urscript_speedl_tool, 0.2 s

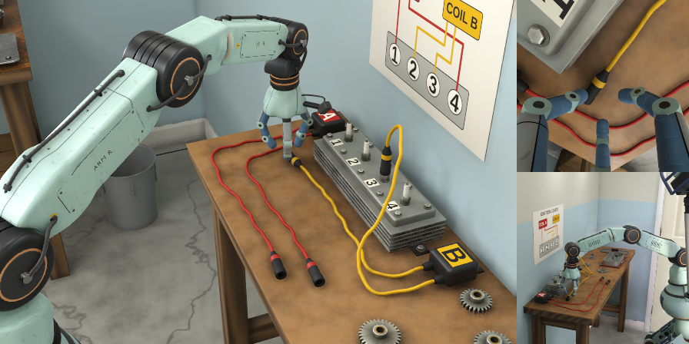R 33 810 1275, 0 100 0, -84 1 -54, 46, tips 0 -31 147, 27 15 147, -27 15 146. Base. Camera 859, -2 57 82, 100 3 0

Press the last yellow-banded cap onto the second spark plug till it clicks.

speedl(in_tool([0.028, -0.014, 0.071, 0.00, 0.00, 0.30]), a=5)
rq_move(172)
set_thumb([0.000, 0.000, 0.000])
set_index([0.000, 0.000, 0.000])
set_middle([0.000, 0.000, 0.000])
set_base([0.000, 0.000, 0.00])
